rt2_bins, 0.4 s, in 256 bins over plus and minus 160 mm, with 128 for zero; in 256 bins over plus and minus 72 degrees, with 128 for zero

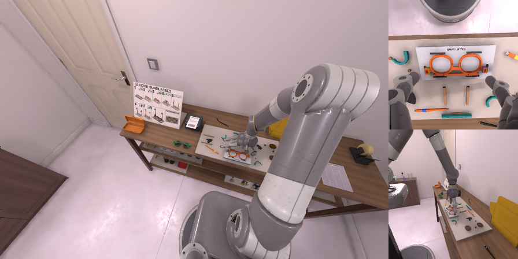R 514 9 83, 1 1 -100, 7 100 1, 131, tips 0 -79 176, 30 125 157, 0 76 178, -30 121 161. Base. Camera 11 179 869, 58 18 -80, 30 -96 0

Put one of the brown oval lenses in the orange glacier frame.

0 131 108 133 128 127 108 79 128 134 128 128 128 128 128 116 128 128 128 128 128 128 128
